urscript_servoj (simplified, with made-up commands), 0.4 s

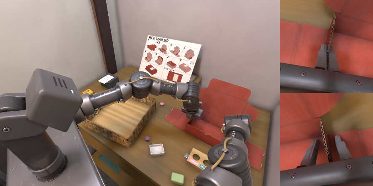R joints 89 -1 -120 30 -41 12 -62, 819 -114 25, 53 16 -83, 29 -96 0, 40. L joints 95 -2 -109 49 -69 -8 -22, 729 91 48, 42 12 -90, 27 -96 0, 2. Torso joints 666. Base. Camera 132 -267 751, 42 66 -62, 82 -57 -5
right: servoj([1.5601, -0.0173, -2.0947, 0.5163, -0.7204, 0.2088, -1.0760])
right: rq_move(163)
left: servoj([1.6536, -0.0432, -1.9056, 0.8472, -1.2033, -0.1364, -0.3759])
left: rq_move(250)
set_torso([0.666])
set_base([0.000, 0.000, 0.0000])

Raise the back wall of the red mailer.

right: servoj([1.5341, -0.0210, -2.0986, 0.4931, -0.6818, 0.1987, -1.0807])
left: servoj([1.6192, -0.0596, -1.9141, 0.7801, -1.1940, -0.0833, -0.4172])
left: rq_move(255)
set_torso([0.664])
